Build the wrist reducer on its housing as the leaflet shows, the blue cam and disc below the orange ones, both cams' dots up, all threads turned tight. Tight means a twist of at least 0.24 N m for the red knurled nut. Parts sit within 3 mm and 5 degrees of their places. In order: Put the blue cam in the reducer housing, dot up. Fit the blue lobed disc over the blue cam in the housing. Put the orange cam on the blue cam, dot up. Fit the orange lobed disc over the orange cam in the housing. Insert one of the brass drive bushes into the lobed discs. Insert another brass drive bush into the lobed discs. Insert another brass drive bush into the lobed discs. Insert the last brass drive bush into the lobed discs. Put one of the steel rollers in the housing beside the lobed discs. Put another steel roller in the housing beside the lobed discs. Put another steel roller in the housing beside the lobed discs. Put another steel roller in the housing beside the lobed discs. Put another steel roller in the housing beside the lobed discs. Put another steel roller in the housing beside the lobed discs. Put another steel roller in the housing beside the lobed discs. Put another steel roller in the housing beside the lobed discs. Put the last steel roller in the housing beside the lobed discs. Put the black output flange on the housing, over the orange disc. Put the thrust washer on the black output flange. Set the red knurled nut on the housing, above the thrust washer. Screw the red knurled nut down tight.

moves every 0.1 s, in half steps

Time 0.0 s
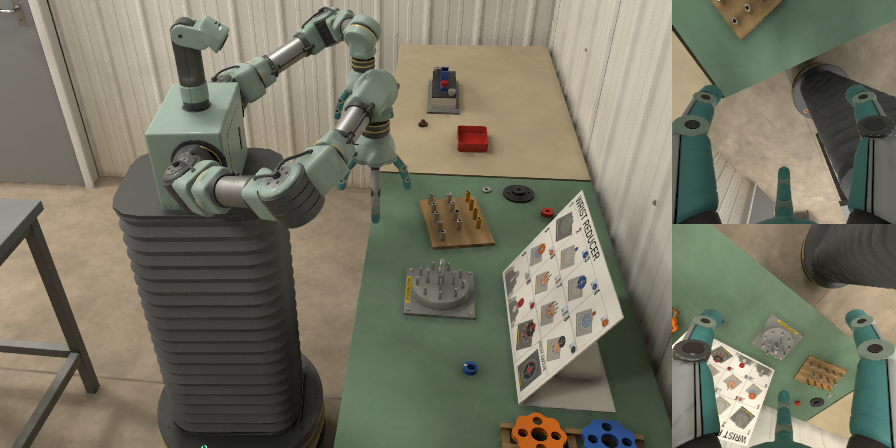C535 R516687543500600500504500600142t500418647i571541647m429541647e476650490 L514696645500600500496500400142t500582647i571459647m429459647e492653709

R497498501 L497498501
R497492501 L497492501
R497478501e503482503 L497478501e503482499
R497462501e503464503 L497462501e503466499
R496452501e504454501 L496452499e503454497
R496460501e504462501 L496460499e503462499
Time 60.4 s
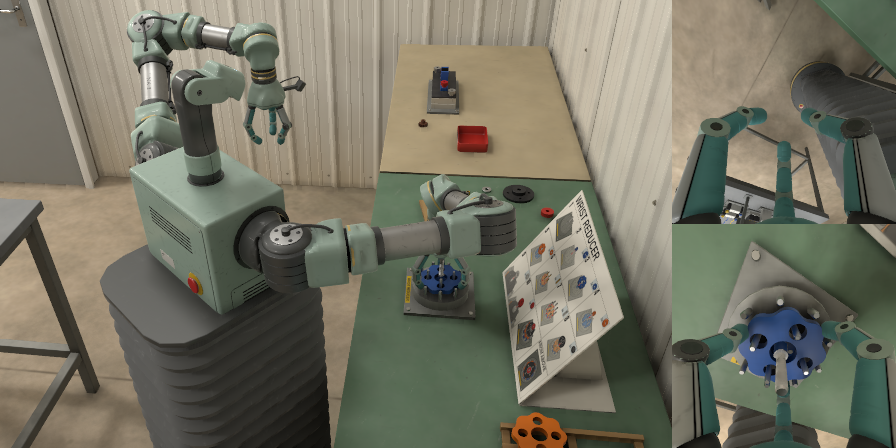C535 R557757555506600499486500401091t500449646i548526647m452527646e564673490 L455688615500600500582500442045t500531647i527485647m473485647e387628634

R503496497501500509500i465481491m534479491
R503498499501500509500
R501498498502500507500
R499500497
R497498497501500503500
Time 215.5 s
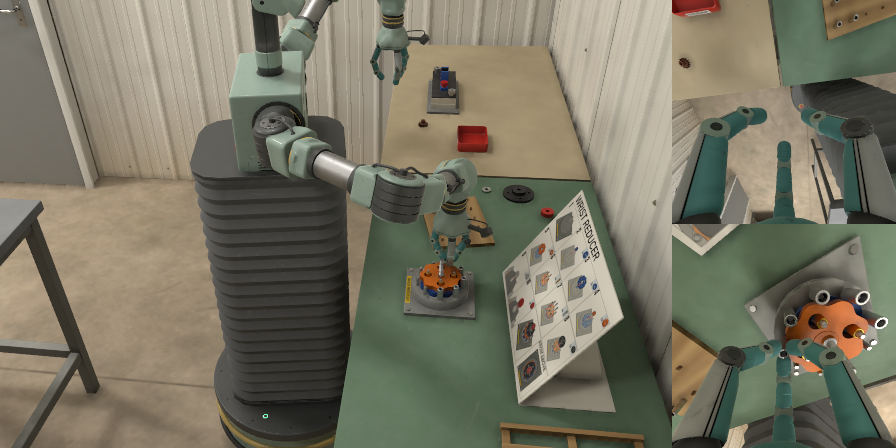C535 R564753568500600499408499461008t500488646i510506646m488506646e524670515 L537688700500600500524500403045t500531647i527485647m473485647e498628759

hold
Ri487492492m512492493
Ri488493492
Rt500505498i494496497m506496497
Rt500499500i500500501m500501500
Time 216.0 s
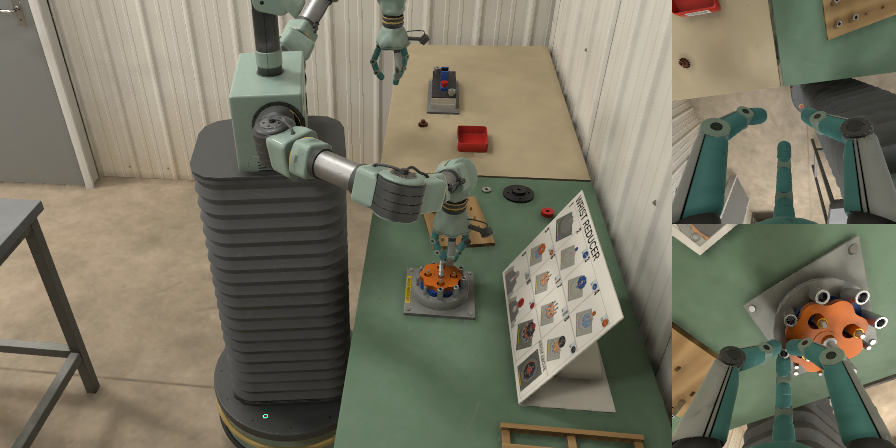C535 R564753568499600498408499461009t500488646i510506646m488506646e525670516 L537688700500600500524500403045t500531647i527485647m473485647e498628759

Rt500498500i501501500m499501500
R498498499500498500500t500497500i502501500m498502500
R498486499t500497500i503502499m497502500
R497466501503498499500
R497448510i503502500m499500500
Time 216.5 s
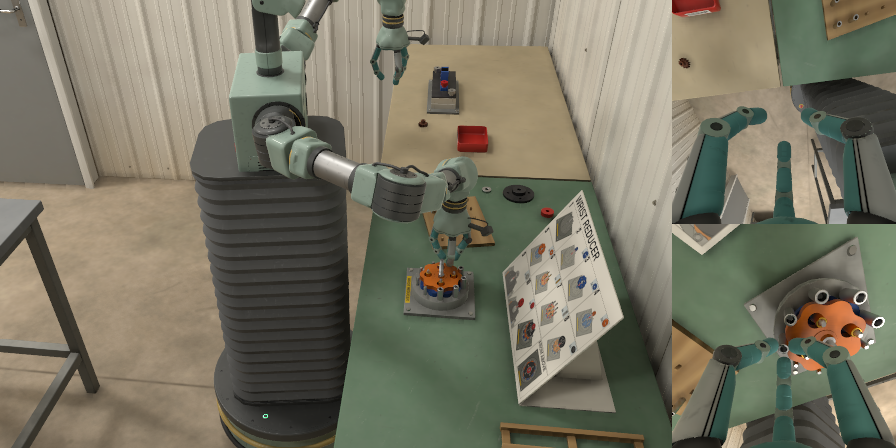C535 R564751568500600498408499460017t500484647i513508647m485509646e524669515 L537688700500600500524500403045t500531647i527485647m473485647e498628759

R496442524504500499500
R497452549t500497500i503502500m498501500e523472526
R496470577502504501500
R499486601
R498496619500506500500
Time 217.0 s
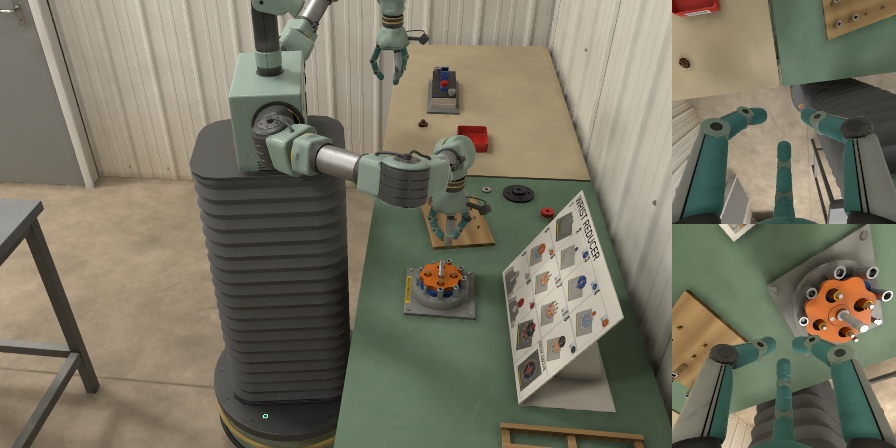C535 R563743580500600500408500461023t500481647i517510647m483509646e529664521 L537688700500600500524500403045t500531647i527485647m473485647e498628759

R497498627500506500500
R496498629
R495500628500504500500
R495500627501504498500
R495500627501506498500
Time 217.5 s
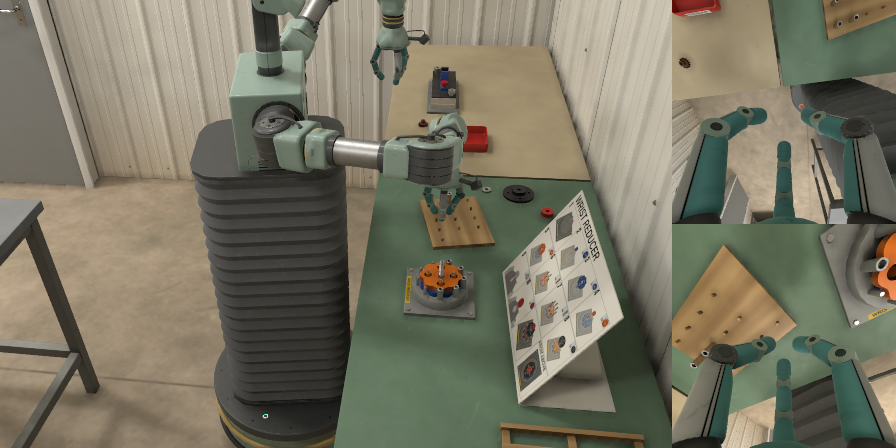C535 R564743607500600499406500465024t500480647i517510647m483510646e544666543 L537688700500600500524500403045t500531647i527485647m473485647e498628759

R497500627503506499500
R496500625502506501500
R496500616
R496508597500504500500
R497518575
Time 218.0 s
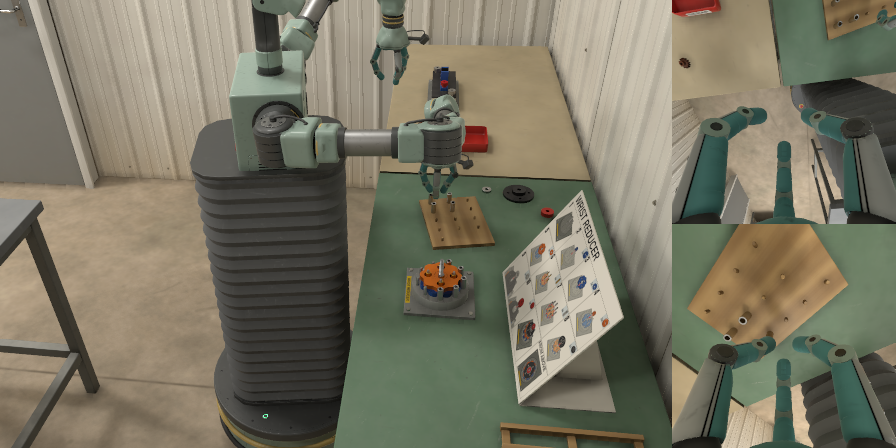C535 R564744634500600500405499468024t500480647i517510647m483510646e551669566 L537688700500600499524499403045t500531647i527485647m473485647e498628759

R497530547
R498540525
R497534510
R497520501
hold
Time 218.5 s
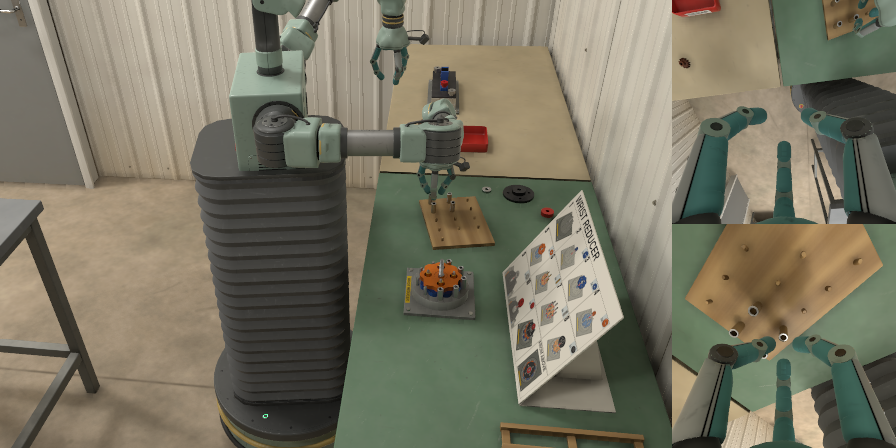C535 R564751640500600500405500469024t500480647i517510647m483510646e552674573 L537688700500600500524499403045t500531647i527485647m473485647e498628759

hold
hold
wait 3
R497498495
hold
hold
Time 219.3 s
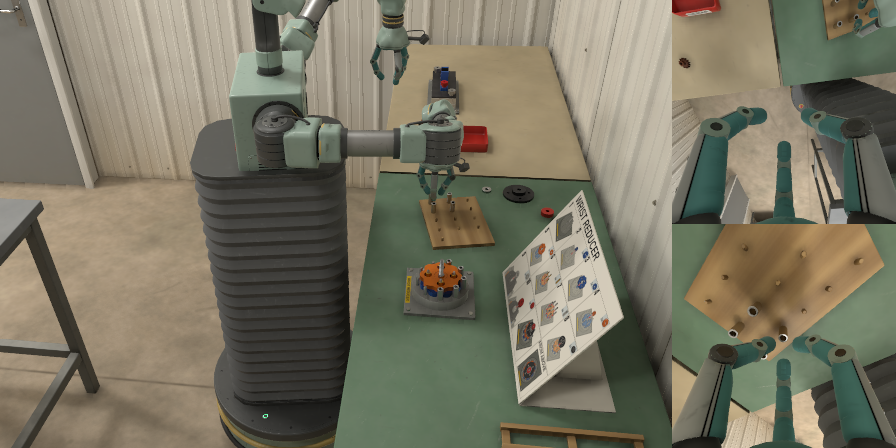C535 R564751640500600500405500469024t500480647i517510647m483510646e552674573 L537688700500600499524499403045t500531647i527485647m473485647e498628759

hold
R499512497500502500500
R500524500
R500536500
R498536499
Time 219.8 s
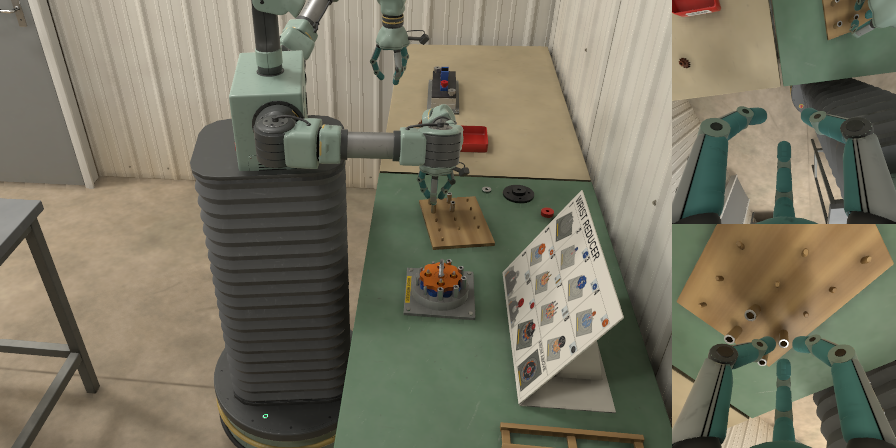C535 R564756640500600500405500470024t500480647i517510647m483510646e552677574 L537688700500600499524499403045t500531647i527485647m473485647e498628759

R499532497
R499524497t500504500i496498500m503499500
Rt500505500i496497500m504498500
Rt500505500i496497500m504498500
Rt500505500i496497500m504498500
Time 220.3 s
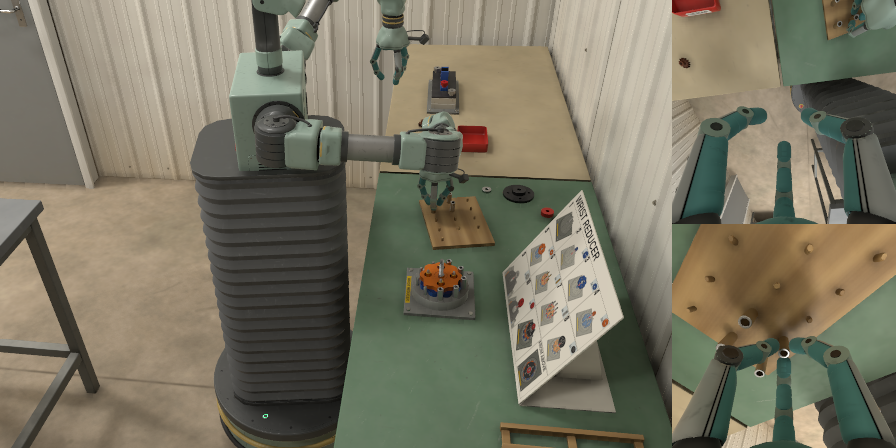C535 R564760640500600500405500470015t500486647i513507647m486508646e552680574 L537688700500600499524499403045t500531647i527485647m473485647e498628759

R496498499501498498500t500505500i495497500m504498500
Rt500505500i495498500m504498500
R497494497t500502498i497498498m503498498
R499478497t500506496i492495494m508495495
R497458495t500510494i487492491m513492492
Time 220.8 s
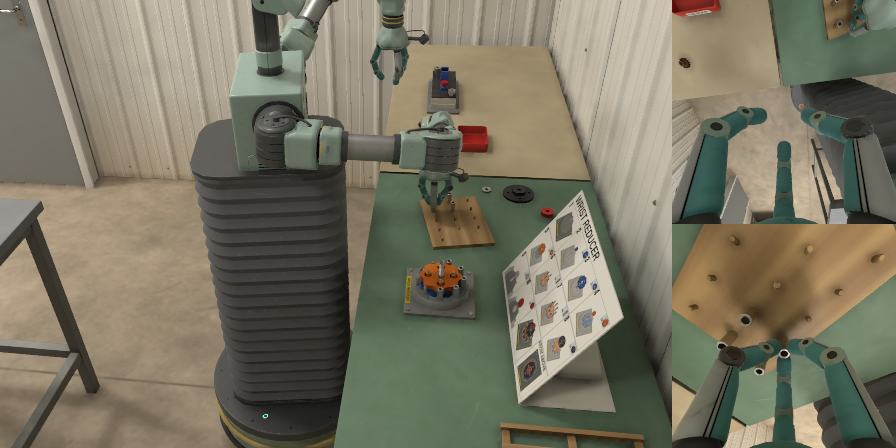C535 R564759640501600500405500469010t500488646i511506647m488507647e552680574 L537688700500600499524499403045t500531647i527485647m473485647e498628759

R498440487t500511495i486492492m513492492
R494436473i487493493
R492444447
R488458420499502502500
R485472395
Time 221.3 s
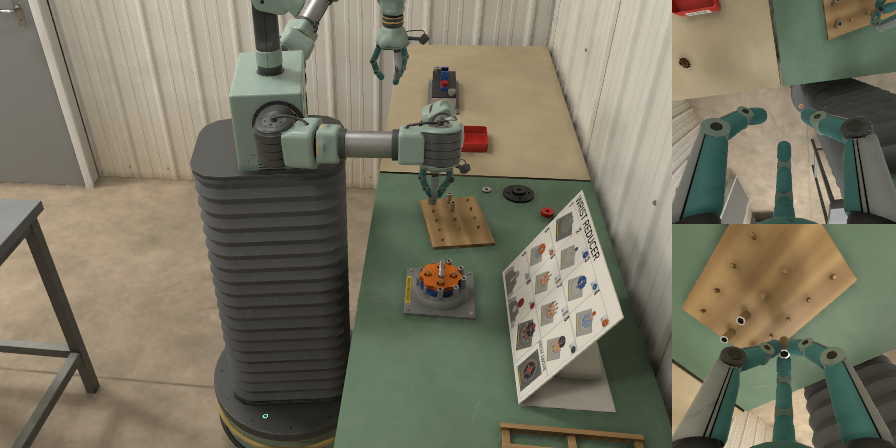C535 R563747631500600500405500469009t500489646i510506646m488507646e551671565 L537688700500600499524499403045t500531647i527485647m473485647e498628759

R482478379
R481480370
R479480367
R481478368
R481480368500500500500
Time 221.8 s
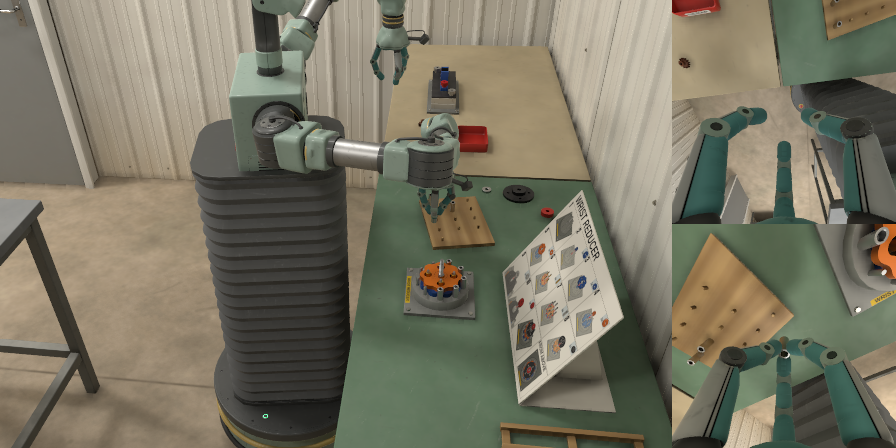C535 R559743603500600500405500470009t500489646i510506646m488507646e542667540 L537688700500600499524499403045t500531647i527485647m473485647e498628759

R481478368
R481480370e424482396
R483480377e423484406
R483486388e425484419
R485502409
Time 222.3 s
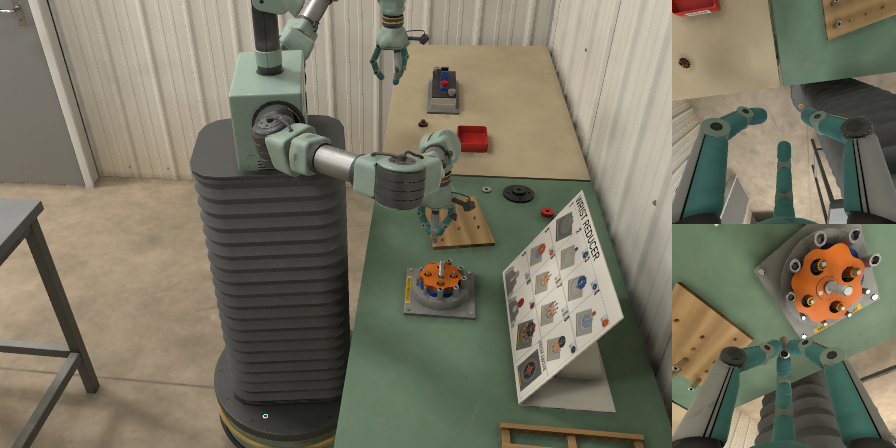C535 R555740579501600500405501470009t500489646i510506646m488507646e525663517 L537688700500600500524499403045t500531647i527485647m473485647e498628759

R488520433
R492534460
R496540480
R498530493
hold
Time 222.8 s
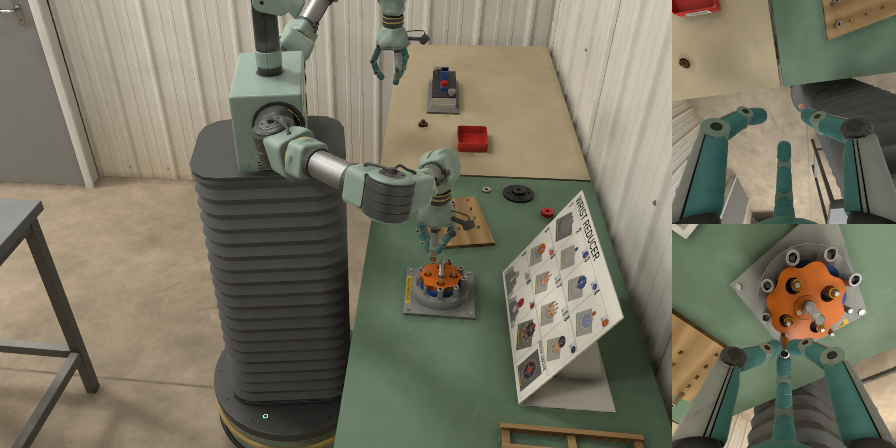C535 R554747569500600500405500470009t500489646i510506646m488506646e520667511 L537688700500600500524500403045t500531647i527485647m473485647e498628759

R497502501
hold
hold
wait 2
R499496502
hold
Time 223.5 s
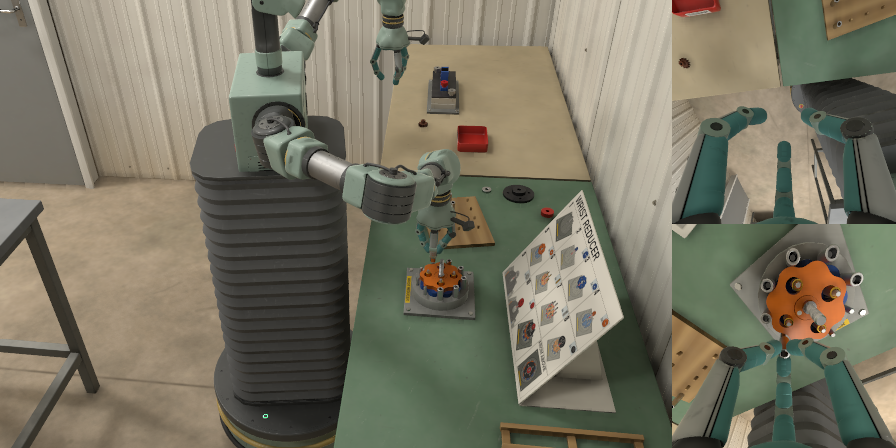C535 R554747569500600500405500470009t500489646i510506646m488506646e520667511 L537688700500600500524500403045t500531647i527485647m473485647e498628759

hold
hold
R497498501i488492493
R499500502
R499502502
R499506502
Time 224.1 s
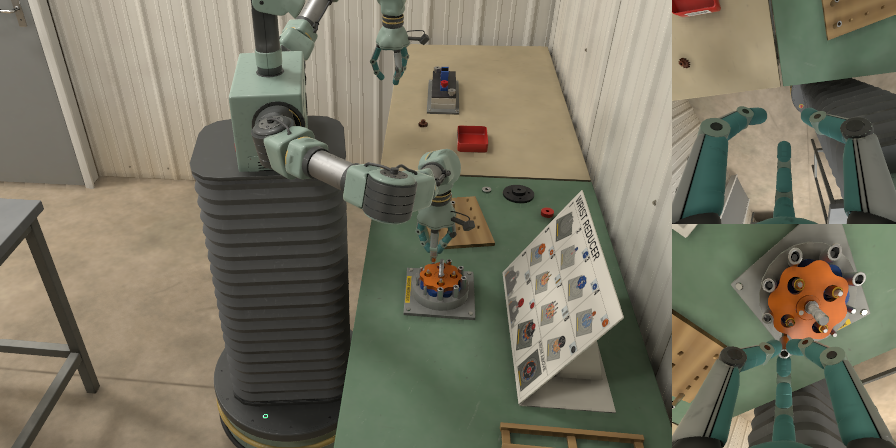C535 R554747570500600500405500470009t500489646i510506646m489506646e520667512 L537688700500600500524500403045t500531647i527485647m473485647e498628759

R497508501
R498512499
R499512497504500499500
R499512497508500501500
R497510497
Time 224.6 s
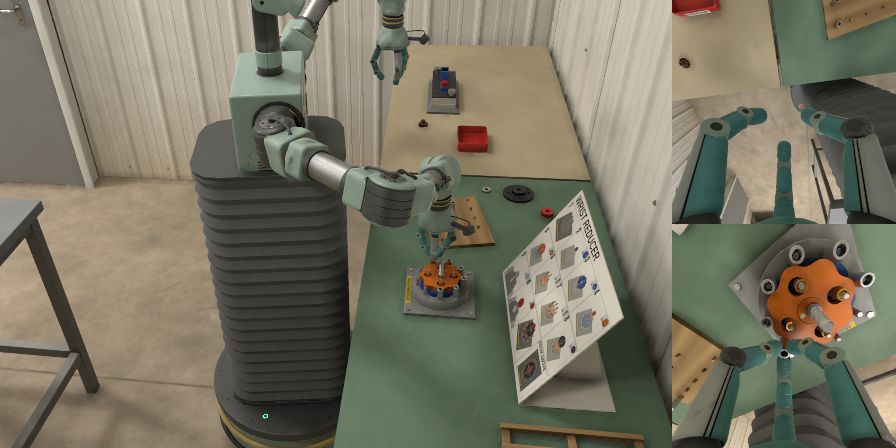C535 R554750570500600502405501470009t500489646i511506646m489507646e520669511 L537688700500600500524500403045t500531647i527485647m473485647e498628759

R498510499504500499500
R497510501498500499500
R497512503494500498500
R497508503492500498500
R497504501
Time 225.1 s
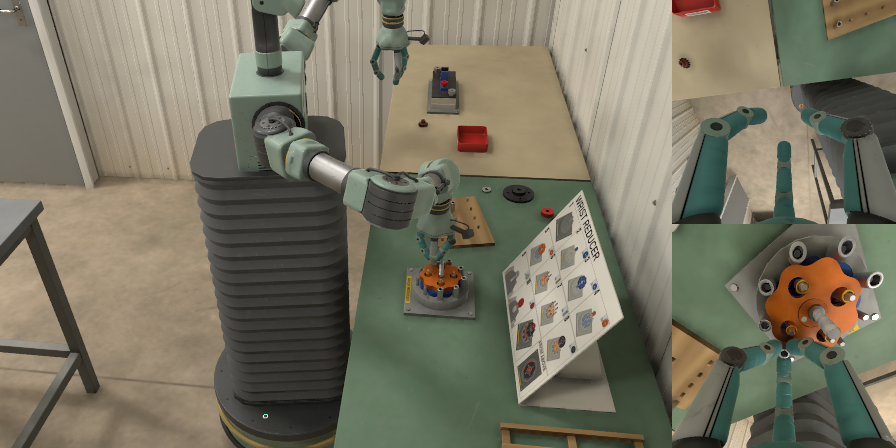C535 R554753570501600501405501470009t500489646i511506646m489507646e520671512 L537688700500600500524500403045t500531647i527485647m473485647e498628759

R497498501498500499500
hold
hold
Ri488493493m512493493
R498498499t500505498i494497497m506497497
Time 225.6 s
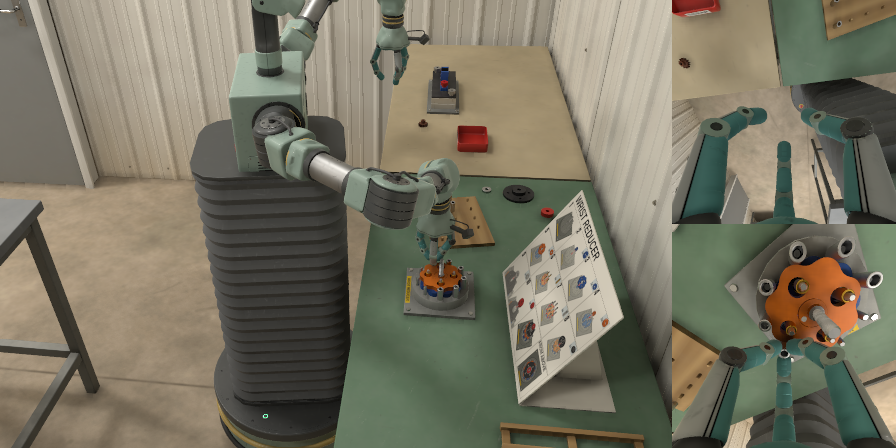C535 R554753570501600500405501470009t500489646i511506646m489507646e521671512 L537688700500600500524500403045t500531647i527485647m473485647e498628759

Rt500499500i501500500m499500500
R498498499500498500500t500498500i501501500m499501500
R497494501t500497500i502501500m498501500
R497478501t500497500i503502500m497502500
R499458504t500500499i501500500m499500500
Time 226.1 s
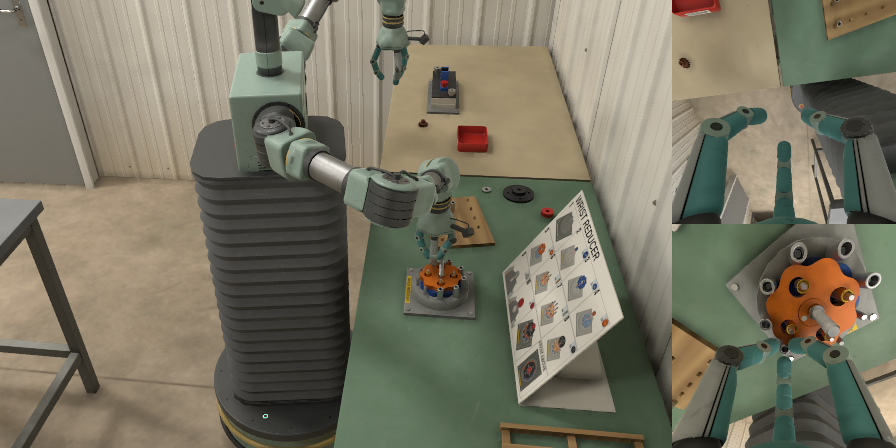C535 R554752570501600500405501469016t500485647i514507647m486508646e521670512 L537688700500600500524500403045t500531647i527485647m473485647e498628759

R503444516t500496500i504502500m497502500
R508444534499502502500t500496500i503502500
R518460562499508502500t500496500
R526476588499518502500t500498500
R532492609500522500500i501501500
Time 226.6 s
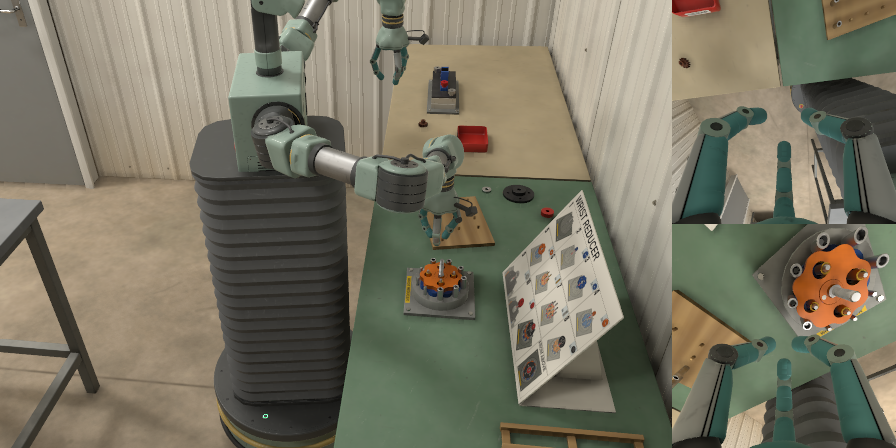C535 R557743579500600500404500473023t500481646i517509647m483510646e527666518 L537688700500600500524500403045t500531647i527485647m473485647e498628759

R535498620500524500500
R536500625500522500500e578504611
R535498627500522500500e571508613
R535498627501522498500e562508614
R536498625501524498500
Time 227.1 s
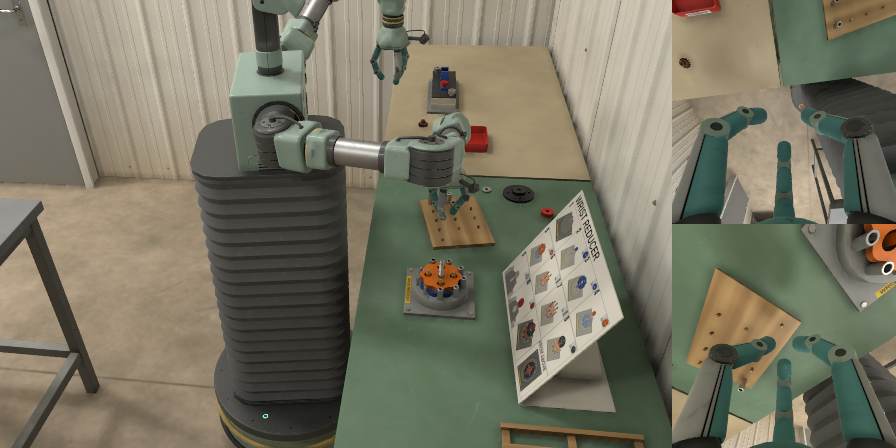C535 R566743605499600500401499490024t500480646i517510647m483510646e543667541 L537688700500600500524500403045t500531647i527485647m473485647e498628759

R538500625501524498500
R538500624500522500500
R536500618503522499500
R532502609503520499500
R524512590501518498500
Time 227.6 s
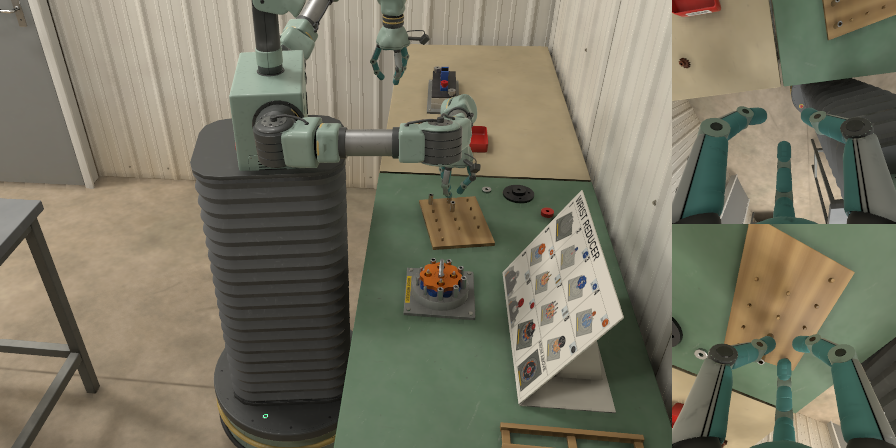C535 R575744634500600500400500508024t500480646i517510647m483510646e551670566 L537688700500600499524499403045t500531647i527485647m473485647e498628759

R519524567501512498500
R511536539
R505540518
R501530504500502500500
hold
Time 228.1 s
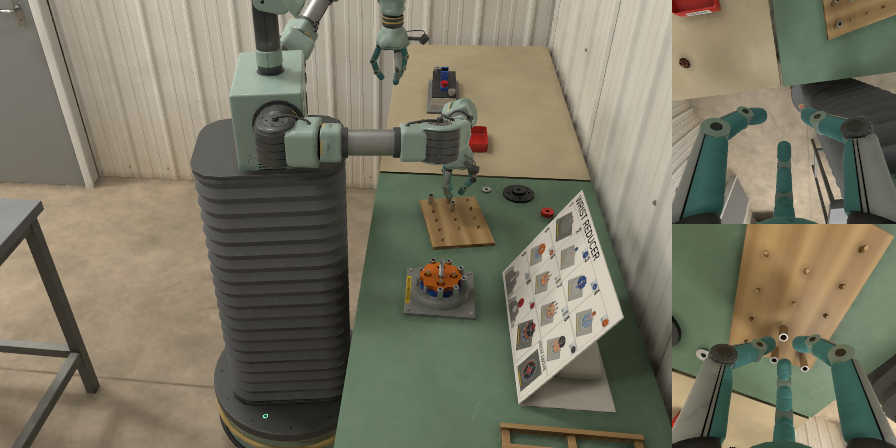C535 R577751641500600500401500513024t500480646i517510647m483510646e553676577 L537688700500600500524499403045t500531647i527485647m473485647e498628759

hold
hold
hold
hold
R497498495
hold
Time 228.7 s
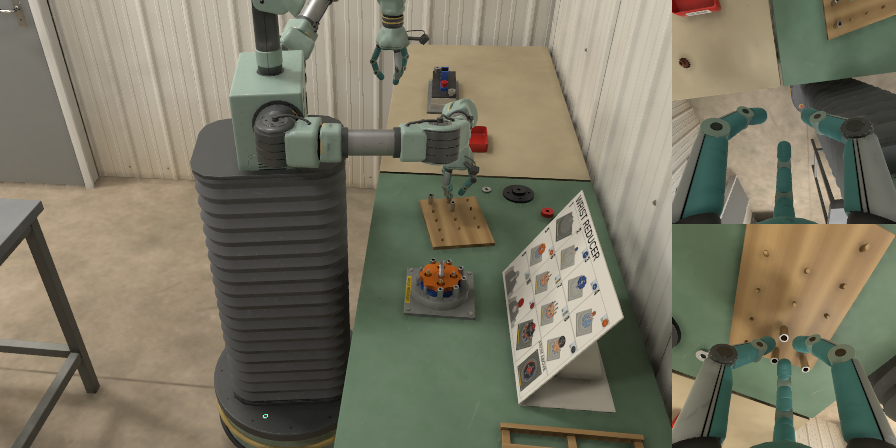C535 R577751641500600500401500513024t500480646i517510647m483510646e553676577 L537688700500600499524499403045t500531647i527485647m473485647e498628759

hold
hold
hold
R497510497
R498524499
R499536497
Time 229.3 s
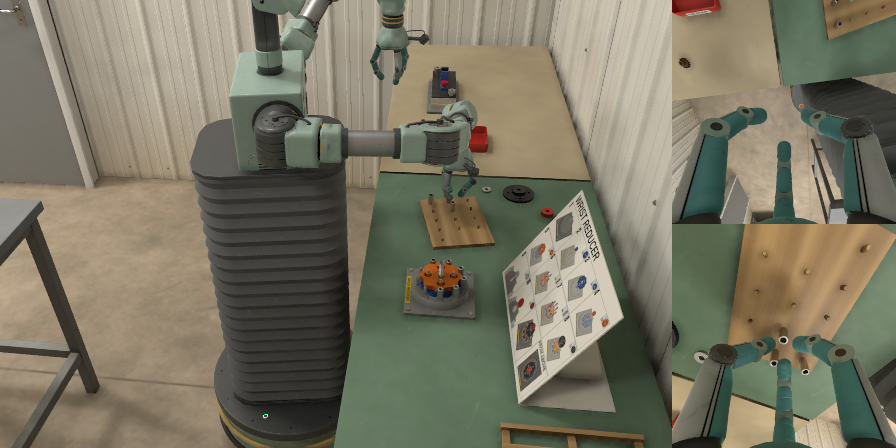C535 R577752641500600500401500513024t500480646i517510647m483510646e553677577 L537688700500600499524499403045t500531647i527485647m473485647e498628759

R498536499
R499530497
R498522499t500504500i496498500m503498500
R499512497t500505500m504498500
Rt500505500i495498500m504498500
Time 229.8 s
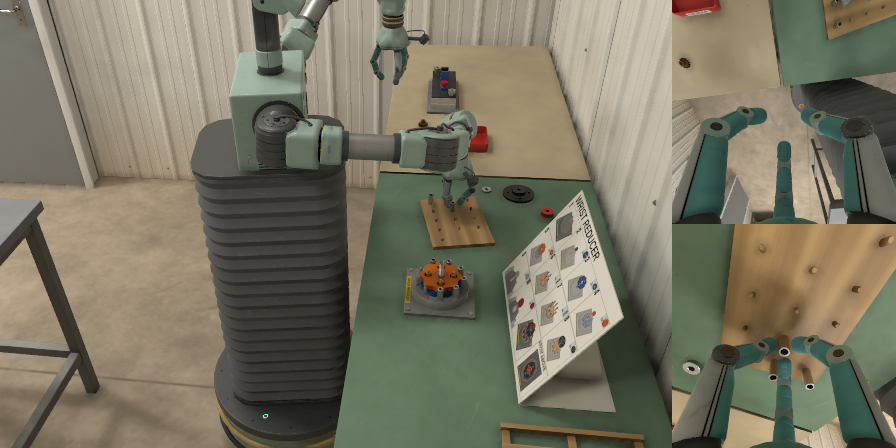C535 R578759641500600500401500513020t500482647i516509647m484509646e552681578 L537688700500600499524499403045t500531647i527485647m473485647e498628759

Rt500505500i495497500m504497500
R497498497501498498500t500505500i495497500m504497500
Rt500505500i495497500m504497500
R497494497t500502499i496498498m503498498
R499478497t500506496i491495494m509495494
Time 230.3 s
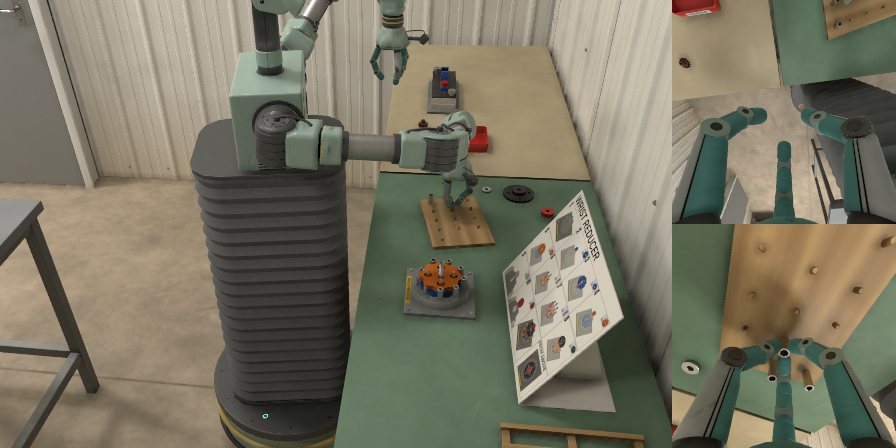C535 R577760641501600500401501512011t500487648i511507648m488507647e552681578 L537688700500600499524499403045t500531647i527485647m473485647e498628759

R497458497t500510493i487492490m514492491
R494440487t500511494i487492491
R487436475
R477446448t500510495i488493493
R469458427501502503500
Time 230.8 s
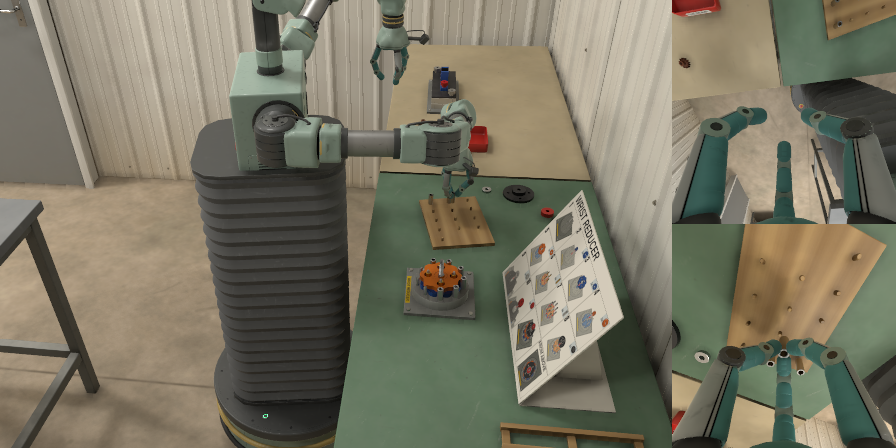C535 R576750638501600500401501512009t500488646i510506646m489506646e552674573 L537688700500600499524499403045t500531647i527485647m473485647e498628759

R458472401
R454478387
R449482379500500500500
R449482377
R447482376
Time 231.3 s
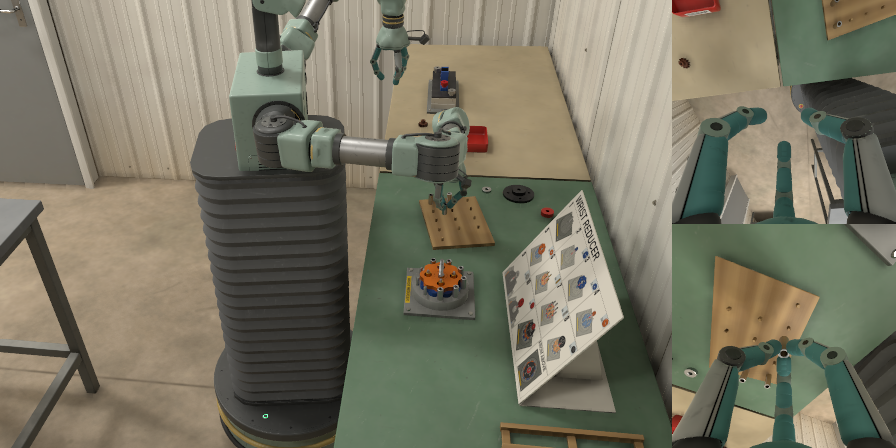C535 R566745614500600501401500513009t500488646i510506646m489506646e546670548 L537688700500600499524499403045t500531647i527485647m473485647e498628759

R449482377
R447482376
R449482377
R447484376
R450482379
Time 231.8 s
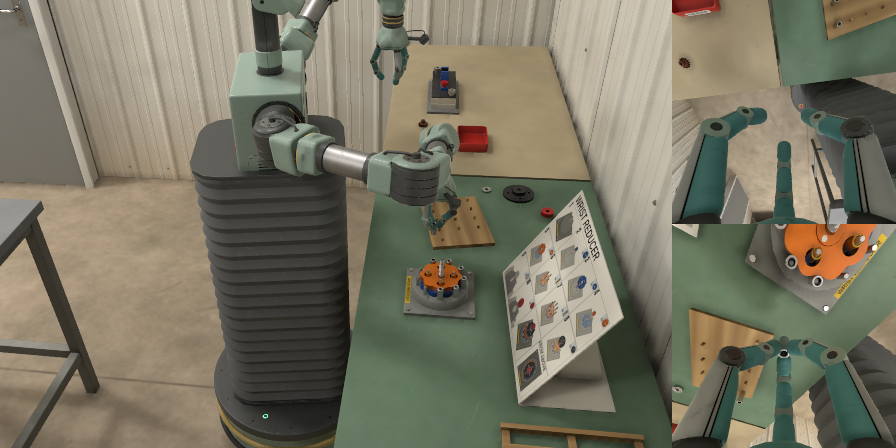C535 R556742588500600501401500513009t500488646i510506646m489506646e531667523 L537688700500600499524499403045t500531647i527485647m473485647e498628759

R451484385
R456488396
R464504417
R474520437
R482536463
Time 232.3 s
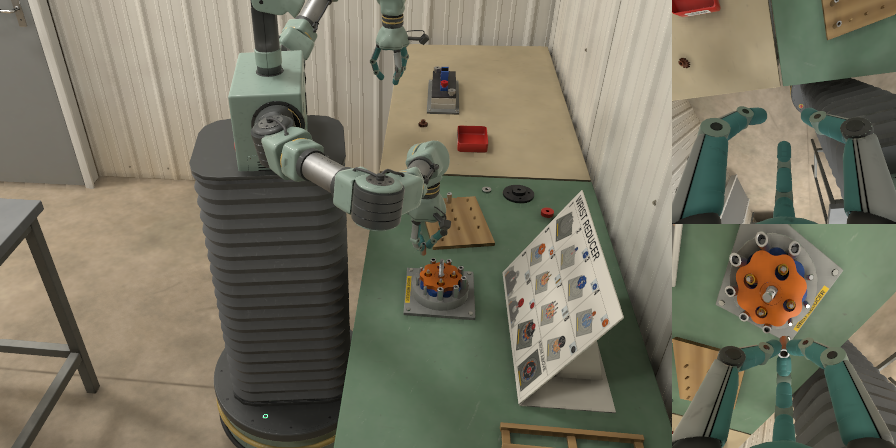C535 R547740568500600501401500513009t500488646i510506646m489506646e513668506 L537688700500600500524499403045t500531647i527485647m473485647e498628759

R492540480
R496530494
R498514499
hold
hold
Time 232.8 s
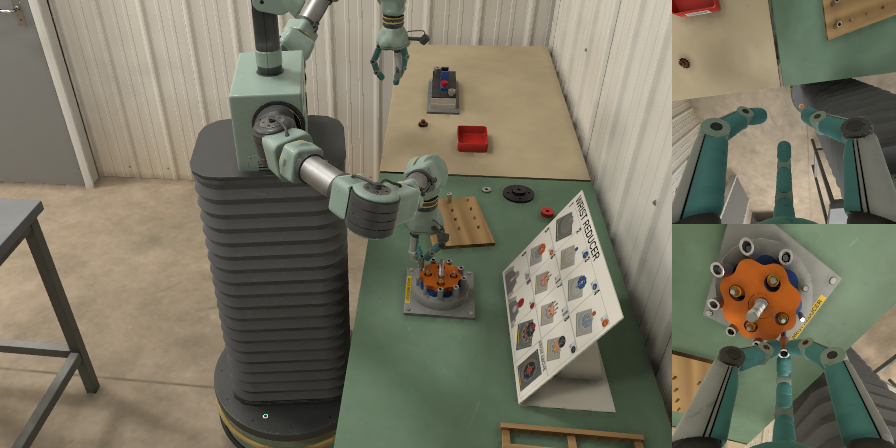C535 R546747564500600500401500513009t500488646i510506646m489506646e512671505 L538688700500600500524500403045t500531647i527485647m473485647e498628759

hold
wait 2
R499498502
hold
hold
R497498501
